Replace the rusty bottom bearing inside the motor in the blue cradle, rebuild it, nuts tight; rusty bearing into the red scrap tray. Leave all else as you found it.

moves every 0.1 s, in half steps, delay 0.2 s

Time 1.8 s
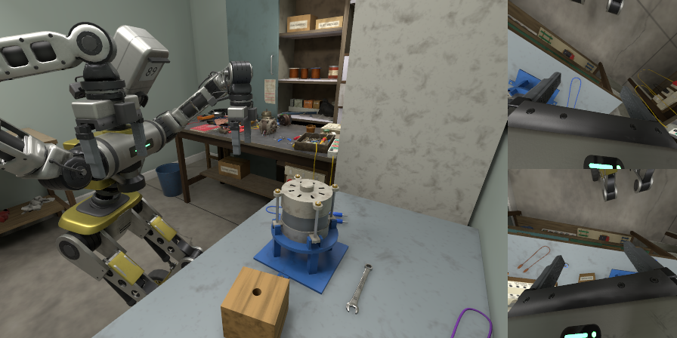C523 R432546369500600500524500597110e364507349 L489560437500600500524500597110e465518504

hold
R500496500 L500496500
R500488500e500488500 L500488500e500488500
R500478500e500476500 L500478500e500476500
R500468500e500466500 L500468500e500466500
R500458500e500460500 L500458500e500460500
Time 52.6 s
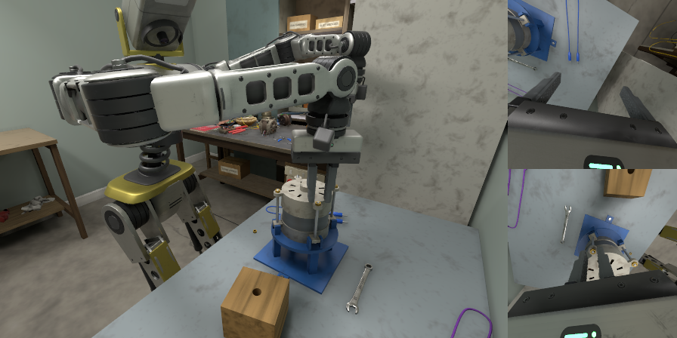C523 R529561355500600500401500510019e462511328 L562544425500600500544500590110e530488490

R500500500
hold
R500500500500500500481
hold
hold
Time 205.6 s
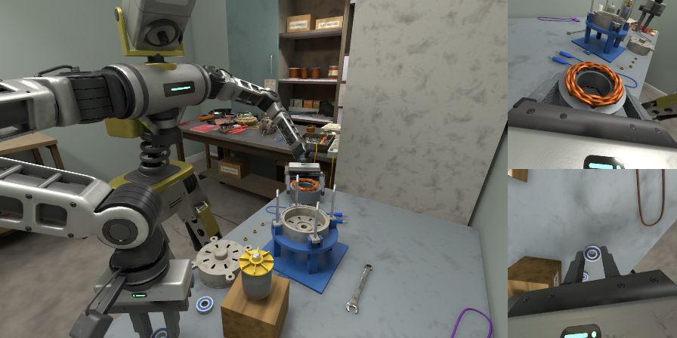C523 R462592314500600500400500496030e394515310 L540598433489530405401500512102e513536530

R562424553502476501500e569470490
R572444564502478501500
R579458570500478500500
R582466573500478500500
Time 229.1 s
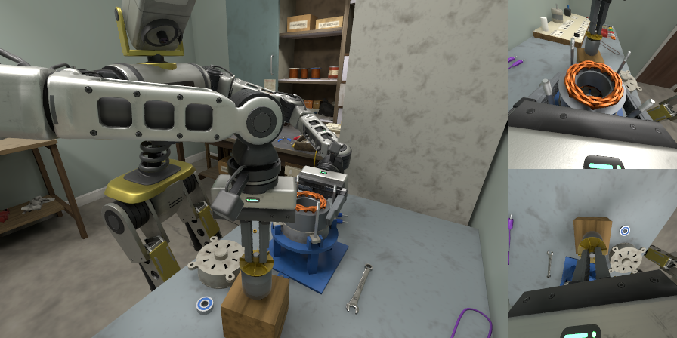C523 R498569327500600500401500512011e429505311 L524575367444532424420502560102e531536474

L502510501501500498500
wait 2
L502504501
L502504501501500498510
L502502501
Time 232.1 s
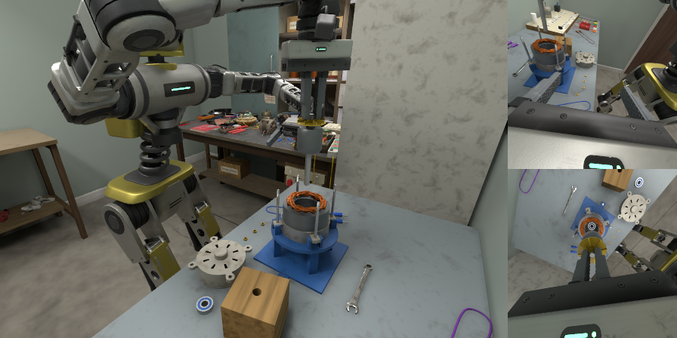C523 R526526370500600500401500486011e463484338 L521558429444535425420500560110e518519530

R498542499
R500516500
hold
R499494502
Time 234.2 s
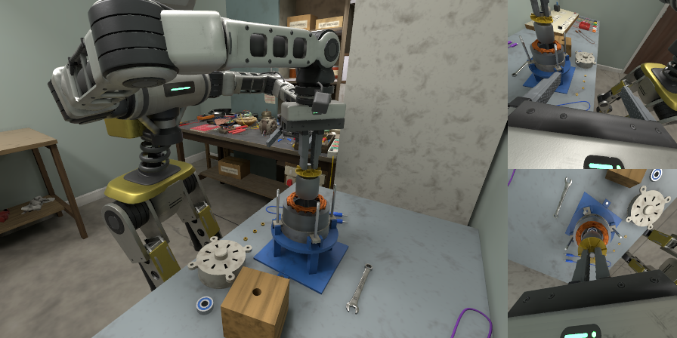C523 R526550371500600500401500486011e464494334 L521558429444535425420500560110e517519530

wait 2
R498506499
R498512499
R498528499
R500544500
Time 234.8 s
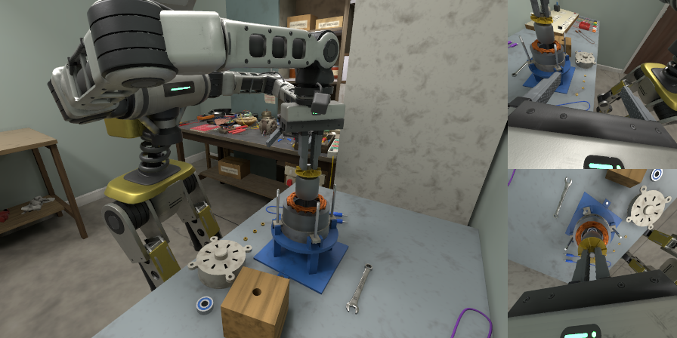C523 R526550371500600500401500486011e464494334 L521558429444535425420500560110e517519530

R500554500
R498556499
R497550500
R498542499
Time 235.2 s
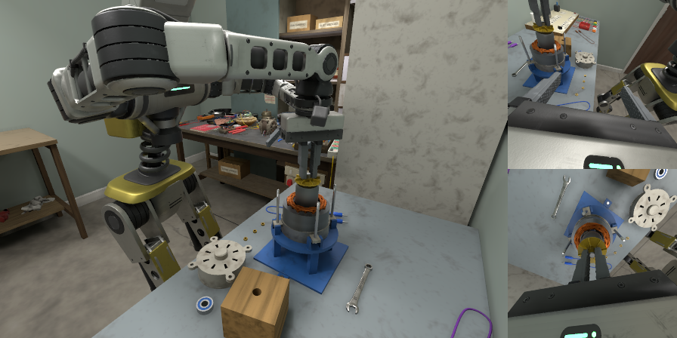C523 R527556371500600500401500486011e465497333 L521558429444535425420500560110e518519530

R498532499
R498524499
R497522500
R497522500
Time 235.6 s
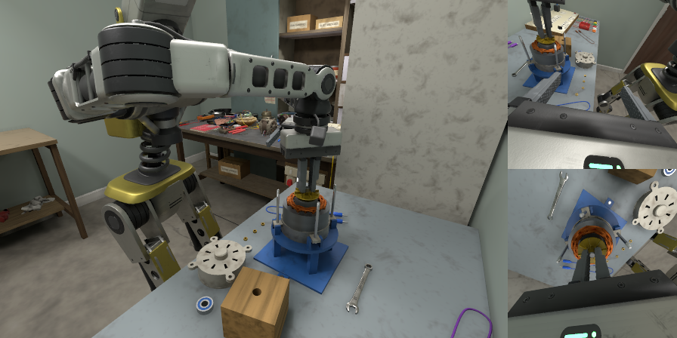C523 R526563371500600500401500486011e465500333 L521558429444535425420500560110e518519530

R498522499
R498522499
R498522499
R497526500
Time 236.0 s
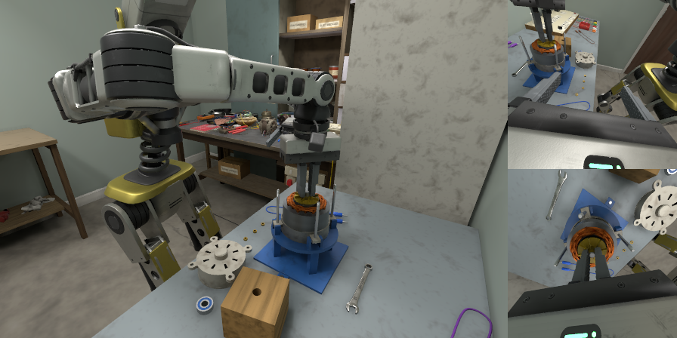C523 R526566371501600500401501486011e466502333 L521558429444535425420500560110e518519530

hold
hold
R497512500
R497502500500500503515
R497500500
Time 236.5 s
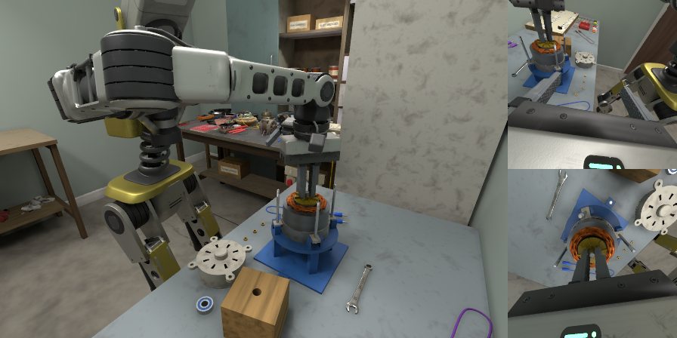C523 R527566371501600500401501486011e466502333 L521558429444535425420501560110e518519530

hold
hold
R500498500
R500486500
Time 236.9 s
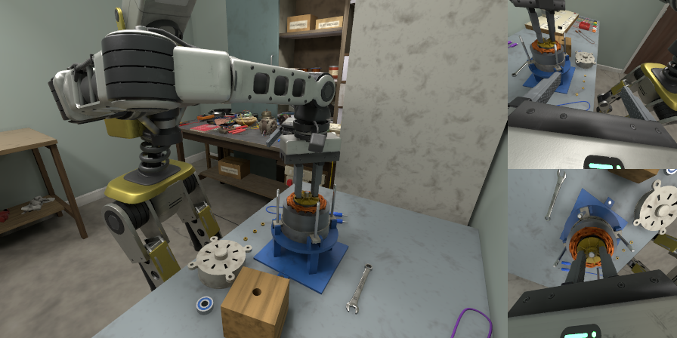C523 R526566371500600500401500486026e466502333 L521558429444535425420500560110e517519530

R498470499
R494442495
R486420488500500500504
R462412473
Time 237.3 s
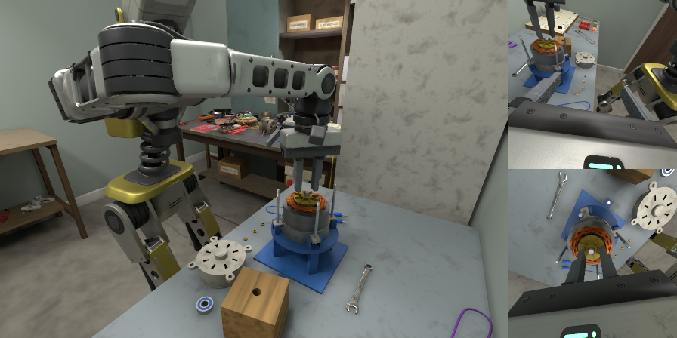C523 R526561371500600500401500486026e465500333 L521558429444535425420500560110e517519530

R437420460500500500507
R418436446
R406454438500500500503
R401466434e396492446
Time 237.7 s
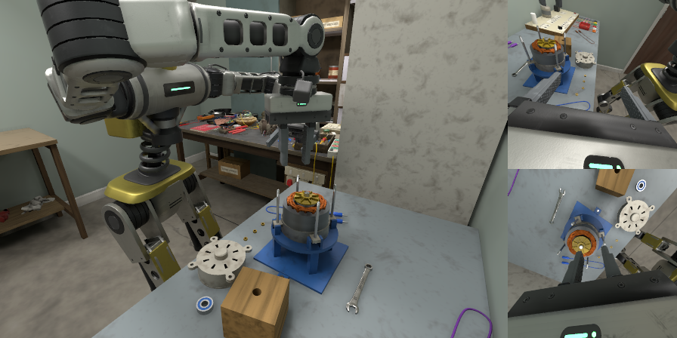C523 R516543364500600500401500486033e457492327 L521558429444535425420500560110e517519530

R400474433e394500455
R404484437e396512461
R410498442500500503505e401522468
R422534449
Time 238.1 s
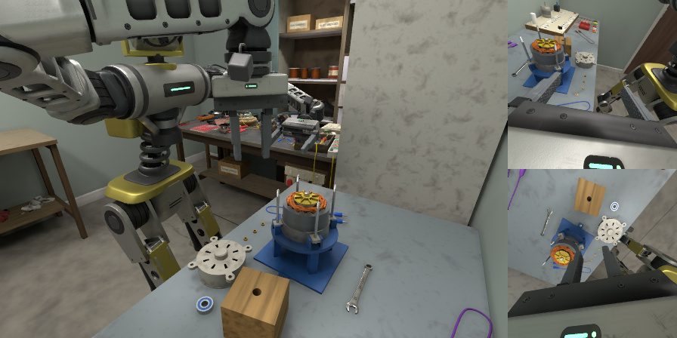C523 R497536351501600500401501486036e435490316 L521558429444535425420500560110e517519530

R435572455
R452598467
R467612477
R478620486
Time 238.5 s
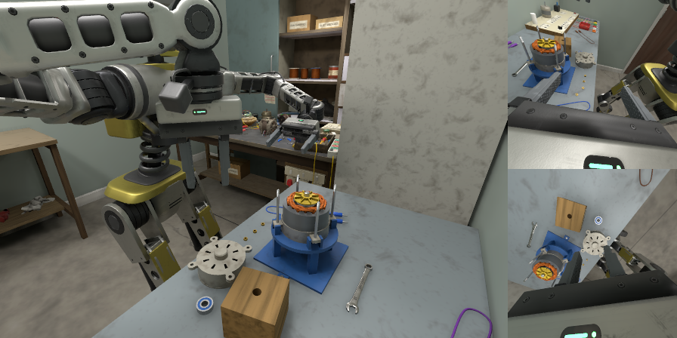C523 R479546339500600500401500486041e415498310 L521558429444535425420500560110e517519530

R485622490
R490620494e497530497
R491618495e508524499
R495610496
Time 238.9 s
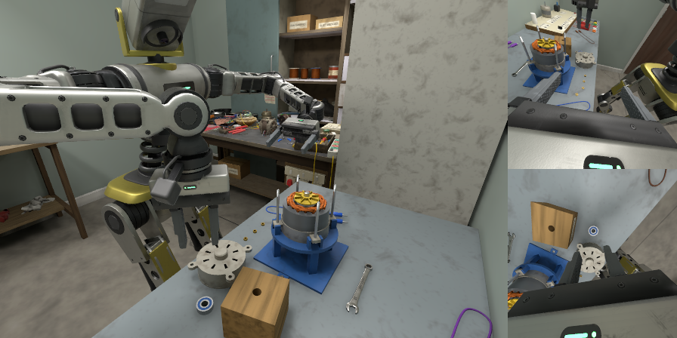C523 R474572336500600500401500486041e408508308 L521558429444535425420500560110e517519530

R498596499
R500566500
R500540500
R500518500
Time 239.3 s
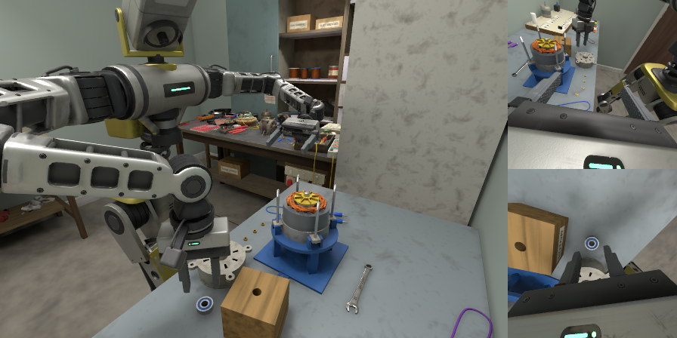C523 R473595336499600500401499486041e411514308 L521558429444535425420500560110e517519530

R500504500
hold
hold
R500514500
R500528500
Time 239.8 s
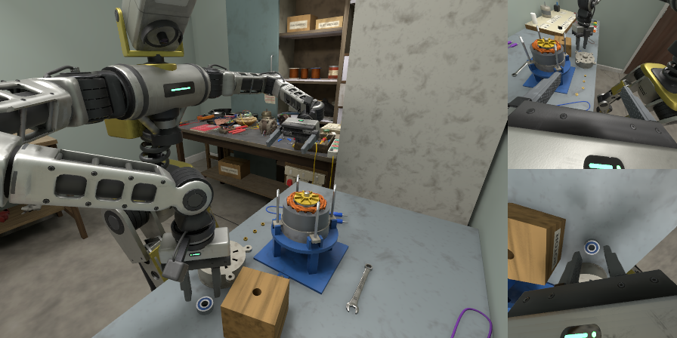C523 R473598335500600500401500486041e413516308 L521558429444535425420500560110e517519530

R500534500
R501532498
R500520500
hold
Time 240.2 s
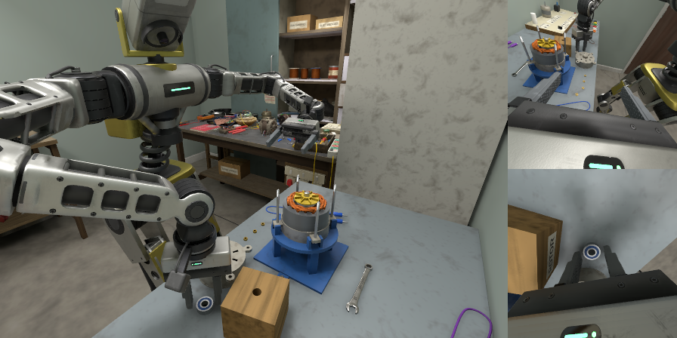C523 R473604335500600500401500486041e414517308 L521558429444535425420500560110e517519530

hold
R500500500500500500460
R500500500
hold
hold
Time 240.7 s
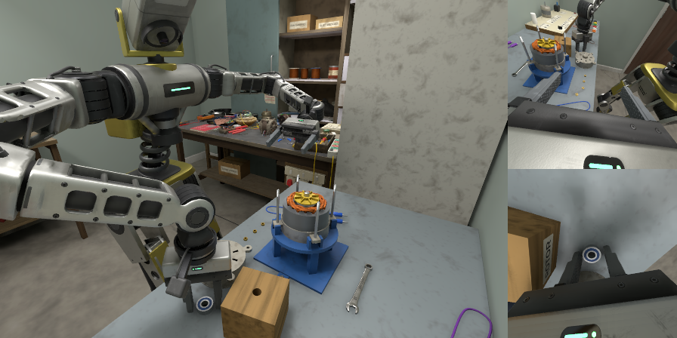C523 R473606335500600500401500486036e415518308 L521558429444535425420500560110e517519530

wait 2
R500486500
R500468500
R502438501
R502412501e479468497
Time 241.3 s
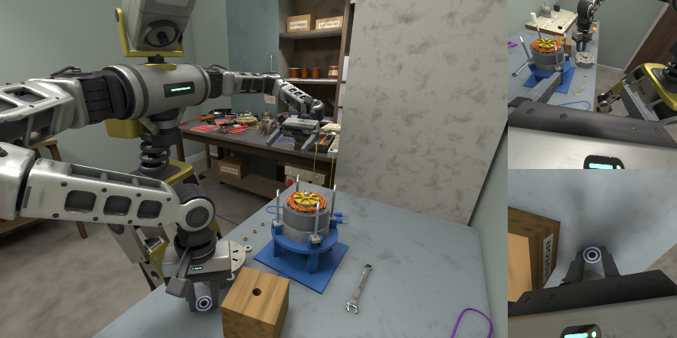C523 R473605335500600500401500486030e415518308 L521558429444535425420500560110e517519530

R504392501e476462500
R506382502e483464501
R508378506e493470502
R513376509e502464501
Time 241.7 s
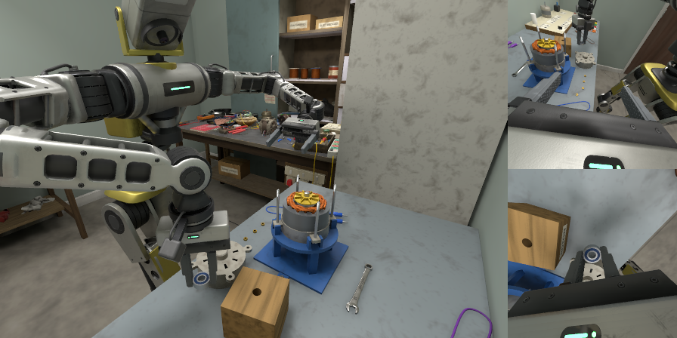C523 R474587336500600500401500486030e410512308 L521558429444535425420500560110e518519530

R521380513e519462503
R528384519e535456506
R543394529
R557412538
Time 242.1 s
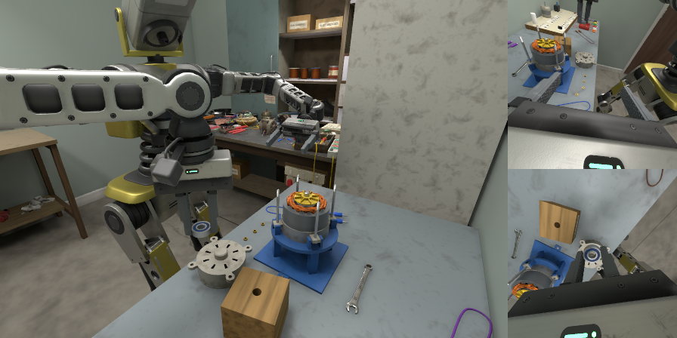C523 R477560337500600500401500486030e410504309 L521558429444535425420500560110e517519530

R572452548
R584490556
R594516562
R599526566e604490544
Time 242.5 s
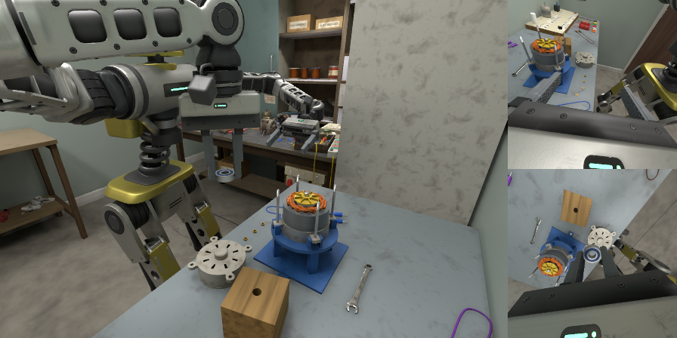C523 R489542346499600500401499486030e426495312 L521558429444535425420500560110e517519530

R600532567
R599534566
R590540558
R575542548
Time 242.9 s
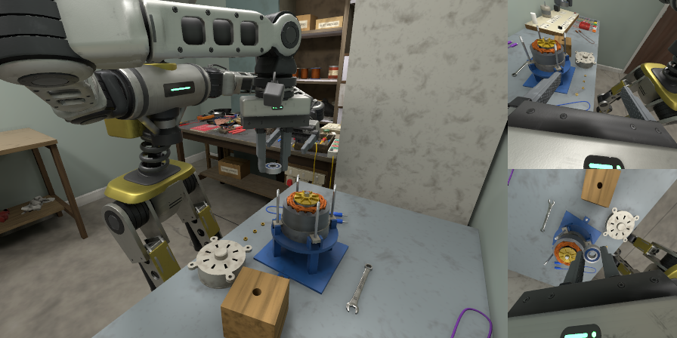C523 R510546360499600500401499486030e449492322 L521558429444535425420500560110e517519530

R546540529
R521532510
R507518501 L498500499
hold
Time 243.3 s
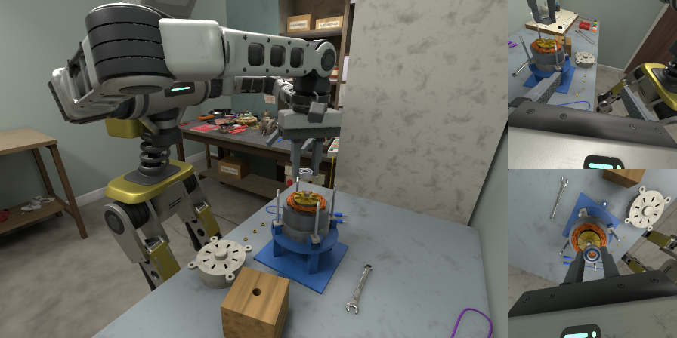C523 R525554371499600500401499486030e464496333 L521558429444535425420500560110e517519530

hold
hold
R500506500
R500516500
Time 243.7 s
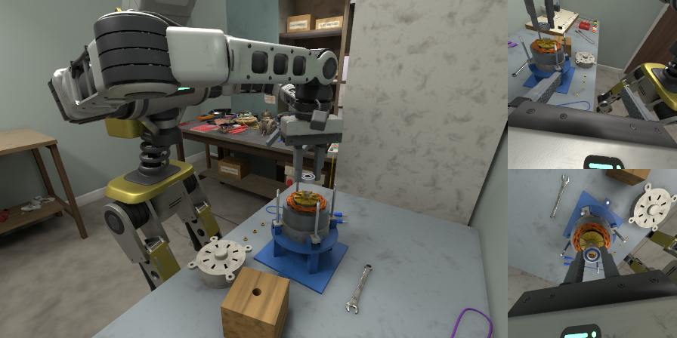C523 R526557371500600500401500486030e465498333 L521558429444535425420500560110e518519530

R500528500
R500534500
R500530500
R500522500
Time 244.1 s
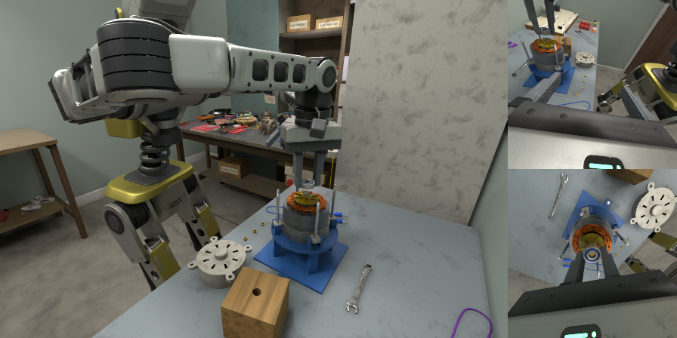C523 R526560371500600500401500486030e465499333 L521558429444535425420500560110e518519530

R500516500
R500516500
R500520500
R498522499
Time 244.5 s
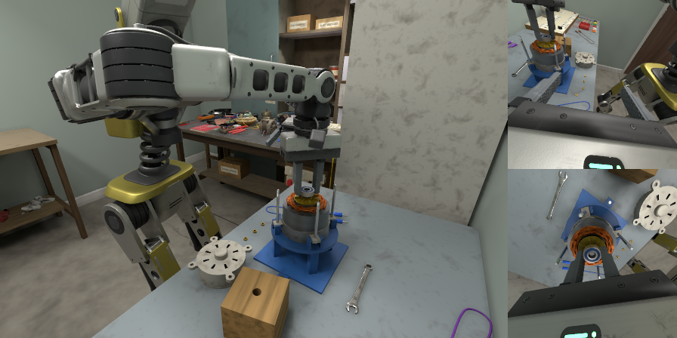C523 R526565371500600500401500486030e466501333 L521558429444535425420500560110e518519530

R498526499
R498528499
R498532499
R498534499
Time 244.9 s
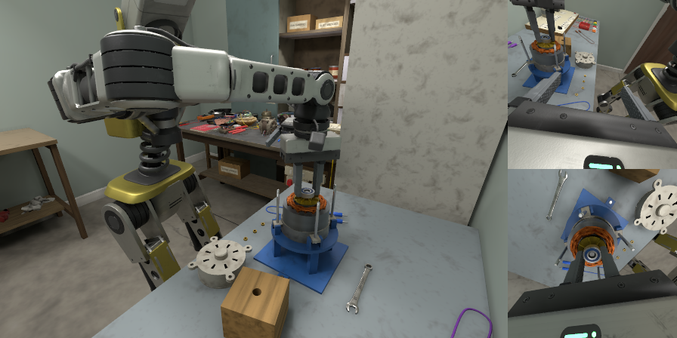C523 R527566371501600500401501486030e466502333 L520558429444535425420501560110e518519530

hold
hold
hold
R498516499
R498504499500500503512
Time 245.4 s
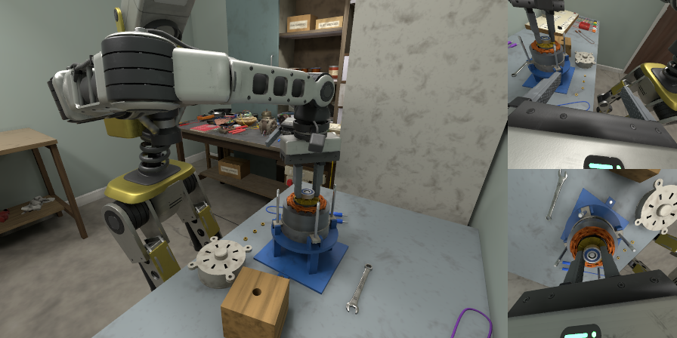C523 R527566371501600500401501486030e466502333 L520558429444535425420501560110e518519530

R498502499
R497500500
hold
R500498500
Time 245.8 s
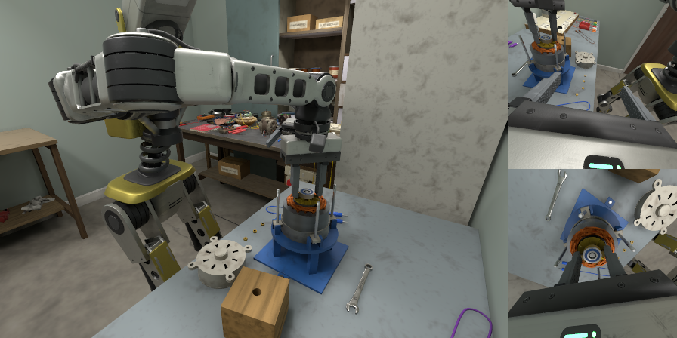C523 R527566371500600500401500486042e466502333 L521558429444535425420500560110e518519530

R500486500
R498472499
R490460497500498500500
R475456495501496498500
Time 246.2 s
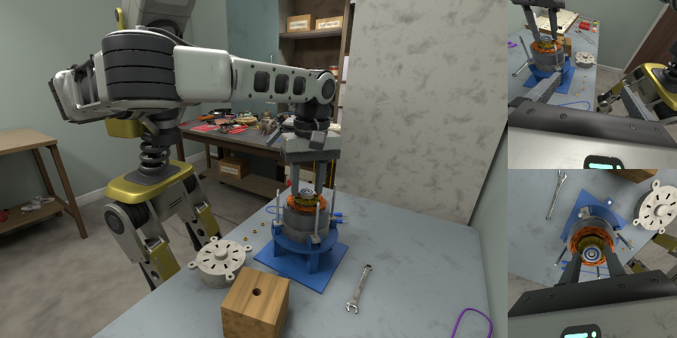C523 R526564371500600500401500486042e466502333 L521558428444535425420500560110e518519530

R444468486500492500500
R413486479500490500500e433480449
R391500473500488500500
R380510471502486501500
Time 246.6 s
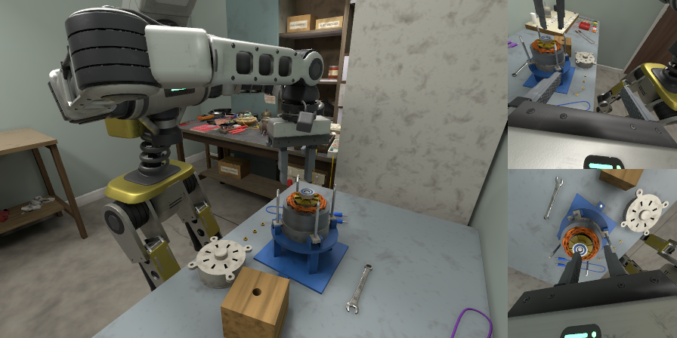C523 R517557369500600500402500482042e460497329 L521558429444535425420500560110e518519530

R380522471500486503500
R386538474499486502500
R408570479500486500500
R432596484502488501500
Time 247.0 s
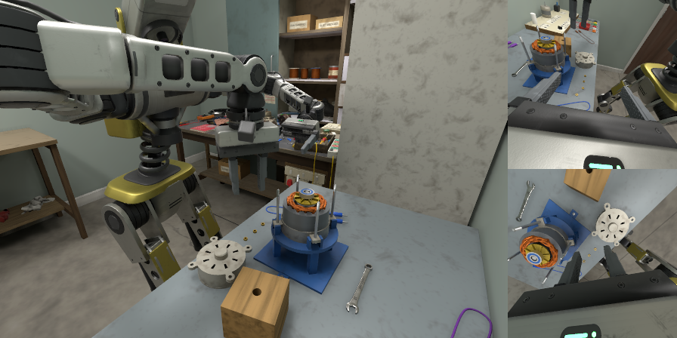C523 R492560363501600500404500472042e441497316 L521558429444535425420500560110e518519530

R461604490500488503500
R480596496499488502500e503534497
R491570498e506526500
R498542499500496500500e507516501
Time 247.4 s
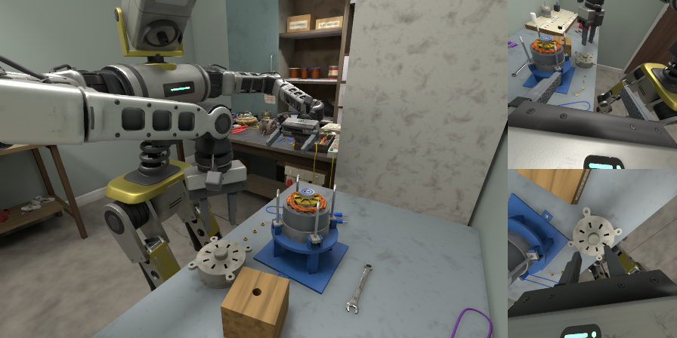C523 R479580360500600500407500463042e429507311 L521558428444535425420500560110e518519530

R500520500
hold
hold
hold
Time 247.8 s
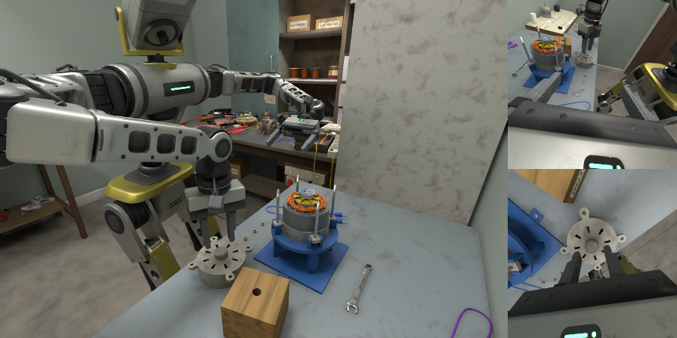C523 R479588359500600500408500460042e430511311 L521557428444535425420500560110e518519530

R500516500500502500500
R500532500
R501538498
R500534500
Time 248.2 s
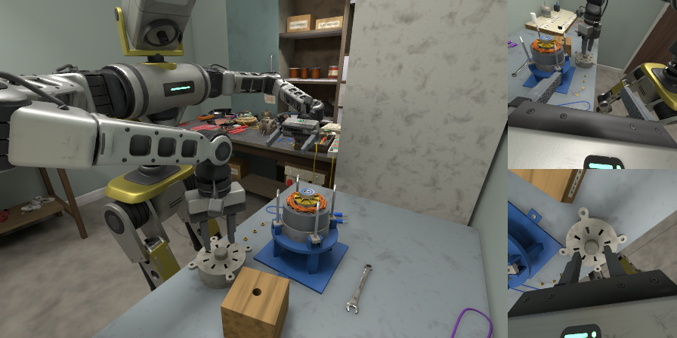C523 R479590359500600500408500461042e431511311 L521558429444535425420500560110e518519530

R502522501
R500508500
hold
R500500500500502500460
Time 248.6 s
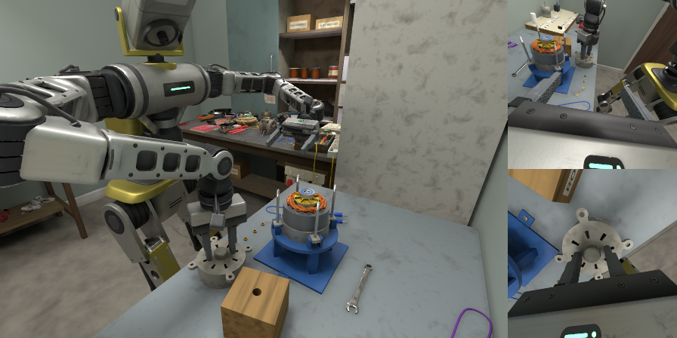C523 R479596359500600500408500461042e432515311 L521558429444535425420500560110e518519530

R500500500500502500460
R500500500500500500471
hold
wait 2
R500486500
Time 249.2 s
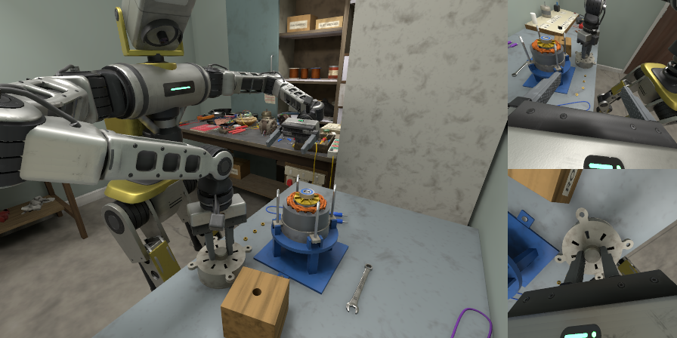C523 R479596359500600500408500462029e432515311 L521558429444535425420500560110e518519530

R500468500
R503440500500504500500
R504416501500508500500
R507400504500508500500e492452501
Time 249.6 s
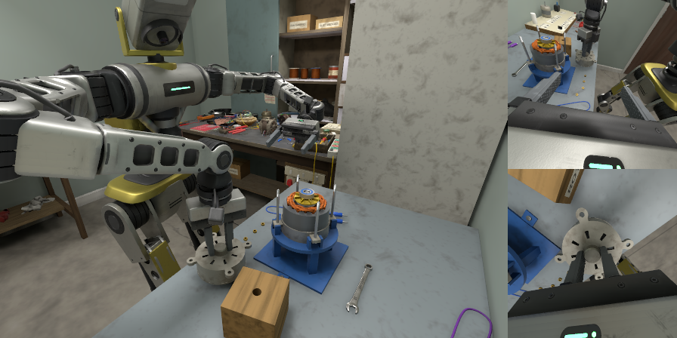C523 R479592359500600500407500462029e431514311 L521558428444535425420500560110e518519530

R513392503500508500500e495448503
R522392505500510500500e502450507
R530396508500510500500
R548404512500510500500
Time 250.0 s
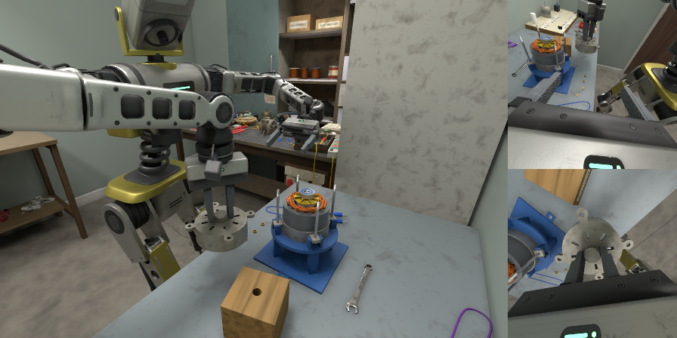C523 R481573360500600500405500467029e429504311 L521558428444535425420500560110e518519530

R564416515500510500500
R581438519500510500500
R596462524500508500500
R604480526498508499500
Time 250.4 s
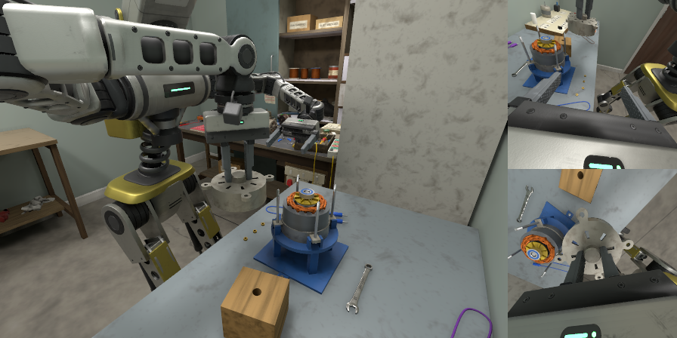C523 R493550363500600500403500476029e436495315 L521558428444535425420500560110e517519530

R605492524500510497500
R598502523500510497500
R588512520498508499500
R561528512498506499500
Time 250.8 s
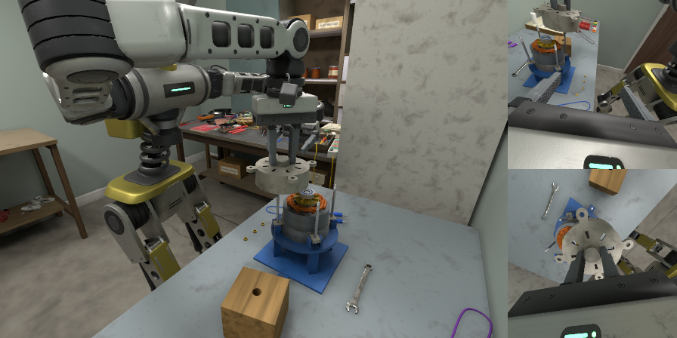C523 R515546368500600500401500483029e454492325 L521558429444535425420500560110e517519530

R532542506
R511542499
R501534498e501506498
R500518500e501504498
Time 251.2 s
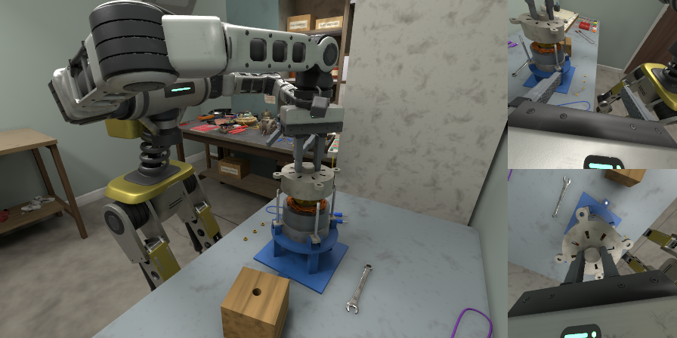C523 R526553371500600500401500486029e464495333 L521558428444535425420500560110e517519530

Re498500499
hold
hold
R499508502
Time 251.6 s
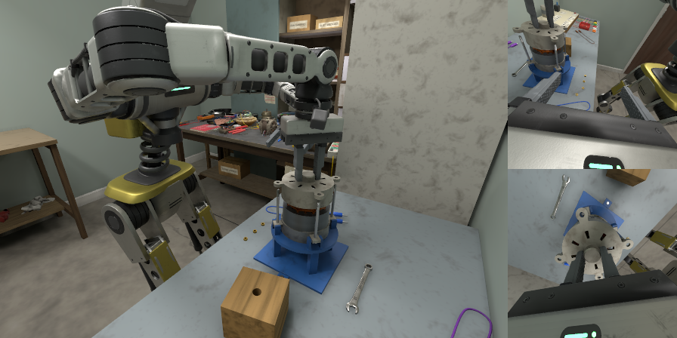C523 R526556371500600500401500486029e465496333 L521558429444535425420500560110e518519530

R499518502
R499518502
R500512500
R500506500
